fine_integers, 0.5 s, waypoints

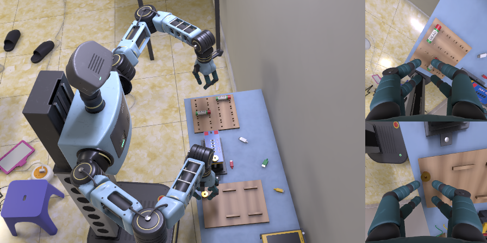R 411 -135 64, 1 -8 -100, 100 5 0, 22, tips 18 -19 131, 19 19 131, -19 19 131, -19 -19 131. L 386 323 151, 0 -1 -100, 70 -71 1, 17, tips 19 17 131, 19 -17 131, -19 -17 130, -19 17 131. Base. Camera 531 -814 1411, -14 59 -80, 99 11 -9
41114,-13514,6445,21211,22326,-867,2154,1822,-1906,13092,1857,1867,13099,-1857,1877,13106,-1857,-1870,13105,38564,32339,15104,29019,11841,-22,1749,1853,1688,13086,1857,-1680,13067,-1857,-1713,13039,-1857,1699,13053,0,0,0

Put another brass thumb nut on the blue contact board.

41082,-13634,3279,21022,22508,-857,2122,1817,-1886,13086,1857,1857,13104,-1857,1910,13115,-1857,-1904,13114,38552,32333,15096,29023,11840,-20,1733,1853,1694,13083,1857,-1739,13069,-1857,-1689,13031,-1857,1629,13044,-7,7,-2
